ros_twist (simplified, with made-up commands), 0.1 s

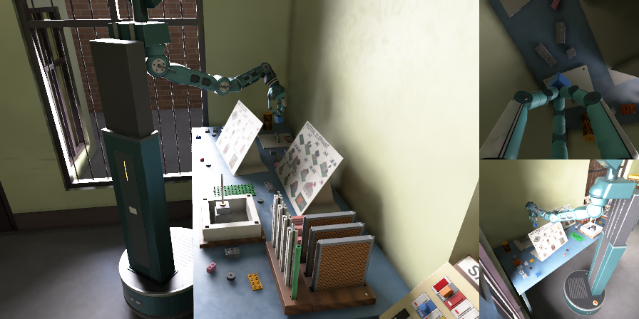R 578 -387 993, 9 -12 -99, 29 95 -8, 2, tips 0 -10 152, 9 5 152, -7 4 152. Base. Camera -1014 -1075 1565, 77 45 -44, 51 -86 -1

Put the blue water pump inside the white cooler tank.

twist: {linear: {x: -0.197, y: -0.141, z: -0.017}, angular: {x: -0.01, y: 0.05, z: -0.70}}
gripper: {position: 0.001}
thumb: {thumb_x: 0.000, thumb_y: 0.000, thumb_z: 0.000}
index: {index_x: 0.000, index_y: 0.000, index_z: 0.010}
middle: {middle_x: 0.000, middle_y: 0.000, middle_z: 0.010}
cmd_vel: {linear: {x: 0.000, y: 0.000}, angular: {z: 0.00}}
